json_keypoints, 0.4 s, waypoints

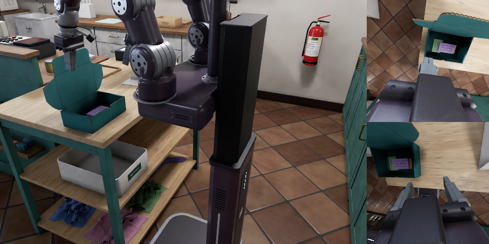R 436 -194 214, 24 23 -94, 19 -96 -19, 78. L 465 127 276, 18 1 -98, 2 -100 -1, 0. Base. Camera -363 847 602, 39 -78 -49, -89 -45 0
{"right": {"points": [407.8, -221.9, 327.5, 427.3, -147.4, 223.3, 445.6, -241.4, 205.1]}, "left": {"points": [443.8, 126.0, 394.5, 465.2, 116.9, 276.3, 464.8, 137.3, 276.4]}, "base": [0.0, 0.0, 0.000]}

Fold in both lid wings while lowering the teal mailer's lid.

{"right": {"points": [427.5, -229.2, 326.3, 446.6, -144.1, 230.6, 481.7, -232.4, 208.7]}, "left": {"points": [496.1, 78.2, 423.7, 532.4, 68.8, 309.2, 531.9, 88.8, 309.2]}}
